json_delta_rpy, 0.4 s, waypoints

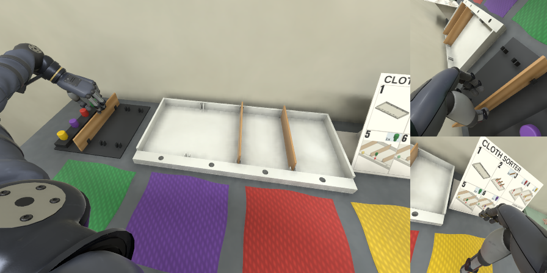R 527 -246 189, 0 0 -100, 100 0 0, 96, tips 15 -12 123, 21 106 124, 4 106 125, -13 107 122, -28 104 102. L 383 691 81, 17 7 -98, -38 92 0, 30, tips 15 -24 124, 24 -70 125, 6 -70 125, -10 -40 66, -21 -39 60. Base. Head 32 46. Camera 118 43 519, 59 37 -72, 53 -85 0

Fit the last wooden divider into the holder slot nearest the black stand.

{"right": {"position": {"x": 0.1, "y": 0.0, "z": -0.1}}, "left": {"position": {"x": 0.3, "y": 0.0, "z": -28.4}, "grip": 0.21, "thumb": {"thumb_x": 0.6, "thumb_y": -3.0, "thumb_z": -0.1}, "index": {"index_x": -0.6, "index_y": -0.1, "index_z": 0.5}, "middle": {"middle_x": 0.0, "middle_y": 1.8, "middle_z": 0.5}, "ring": {"ring_x": -0.1, "ring_y": 0.0, "ring_z": 0.0}, "little": {"little_x": -0.2, "little_y": -0.7, "little_z": -0.1}}, "head": {"pan": -0.1, "tilt": 0.0}}
